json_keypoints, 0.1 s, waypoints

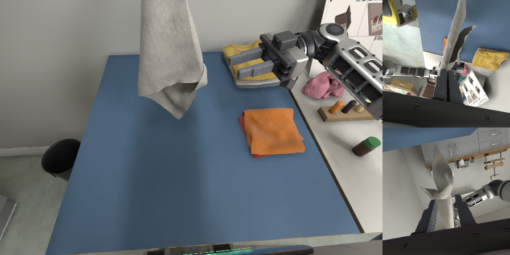R 442 -138 291, -19 98 -10, -98 -19 0, 34. L 443 27 535, -17 -48 -86, 98 -12 -12, 2. Base. Head -5 55. Camera 112 -6 546, 57 -5 -82, -9 -100 0
{"right": {"points": [464.6, -255.4, 303.0, 468.3, -133.1, 290.6, 415.0, -143.5, 290.7]}, "left": {"points": [462.9, 84.3, 638.3, 453.5, 25.6, 533.4, 431.9, 28.3, 536.2]}, "base": [0.0, 0.0, 0.000], "head": [-0.088, 0.959]}

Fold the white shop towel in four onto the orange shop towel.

{"right": {"points": [461.7, -253.7, 297.6, 466.5, -131.4, 285.0, 413.1, -141.3, 285.1]}, "left": {"points": [463.7, 83.4, 635.4, 449.7, 25.8, 530.6, 430.5, 31.2, 532.1]}, "base": [0.3, 0.0, 0.000], "head": [-0.088, 0.955]}
